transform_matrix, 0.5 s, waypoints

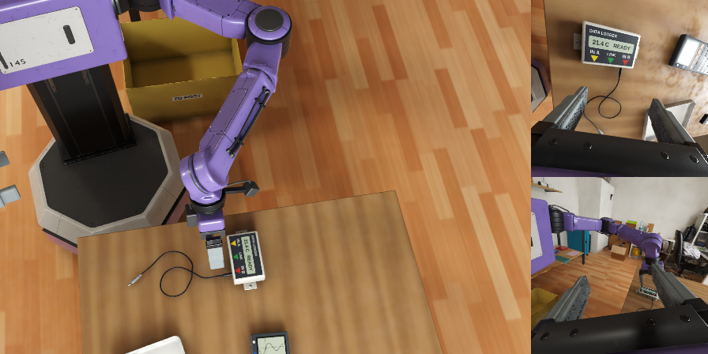R 441 -105 334, -13 99 -7, 93 15 34, 94. L 601 225 122, 30 -5 -95, 94 -15 31, 94. Camera 1076 144 1374, -42 17 -89, 32 95 2
right matrix: -0.349 0.927 -0.135 0.441 0.019 0.151 0.988 -0.105 0.937 0.342 -0.070 0.334; gripper: 0.094
left matrix: 0.162 0.939 0.304 0.601 0.987 -0.154 -0.051 0.225 -0.001 0.308 -0.951 0.122; gripper: 0.094

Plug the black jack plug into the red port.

done
